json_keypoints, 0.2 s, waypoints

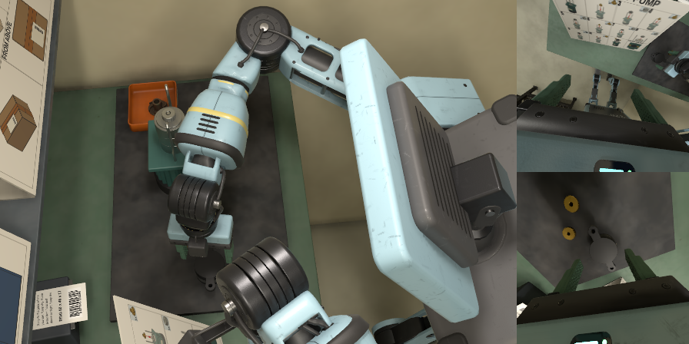R 493 -221 88, 0 0 -100, -94 33 0, 77. L 442 121 460, 0 0 -100, 0 -100 0, 110. Base. Camera 488 421 1337, -9 -54 -84, -98 22 -4
{"right": {"points": [493.8, -220.9, 208.1, 538.9, -236.9, 87.9, 447.7, -204.6, 88.3]}, "left": {"points": [442.2, 121.4, 579.8, 442.1, 56.2, 459.9, 442.0, 186.2, 459.6]}, "base": [0.0, 0.0, 0.000]}

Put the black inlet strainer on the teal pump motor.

{"right": {"points": [494.0, -221.3, 190.7, 540.5, -228.3, 70.1, 445.1, -212.3, 71.2]}, "left": {"points": [442.1, 121.5, 579.7, 442.1, 56.2, 459.9, 441.9, 186.2, 459.6]}, "base": [-0.2, 0.2, 0.000]}
